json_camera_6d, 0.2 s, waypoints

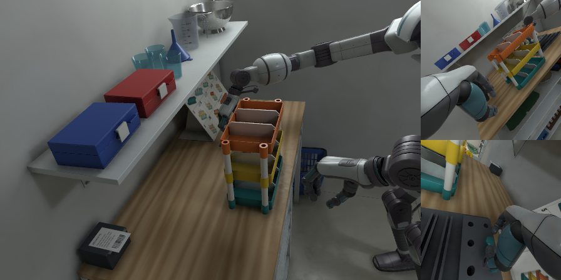R 96 -57 1586, 12 82 56, -74 45 -50, 19, tips 24 30 133, 25 86 135, 8 54 93. L 291 147 823, -11 76 64, 78 47 -41, 20, tips 22 -38 153, 34 -78 154, 9 -78 154. Base. Camera 883, -12 -82 -55
{"right": {"position": [0.096, -0.057, 1.586], "rotation": [0.664, 0.355, -0.658, -0.738, 0.449, -0.503], "gripper": 0.019, "thumb": [0.024, 0.030, 0.133], "index": [0.025, 0.086, 0.135], "middle": [0.008, 0.054, 0.093]}, "left": {"position": [0.291, 0.147, 0.823], "rotation": [0.616, -0.454, 0.644, 0.779, 0.470, -0.415], "gripper": 0.020, "thumb": [0.022, -0.038, 0.153], "index": [0.034, -0.078, 0.154], "middle": [0.009, -0.078, 0.154]}, "base": [0.000, 0.000, 0.000]}

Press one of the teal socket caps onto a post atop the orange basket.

{"right": {"position": [0.098, -0.046, 1.592], "rotation": [0.665, 0.356, -0.657, -0.738, 0.449, -0.503], "gripper": 0.013, "thumb": [0.024, 0.035, 0.133], "index": [0.026, 0.081, 0.135], "middle": [0.009, 0.054, 0.093]}, "left": {"position": [0.291, 0.147, 0.823], "rotation": [0.616, -0.454, 0.643, 0.779, 0.470, -0.415], "gripper": 0.021, "thumb": [0.022, -0.038, 0.153], "index": [0.034, -0.078, 0.154], "middle": [0.009, -0.078, 0.154]}, "base": [0.000, 0.000, 0.000]}
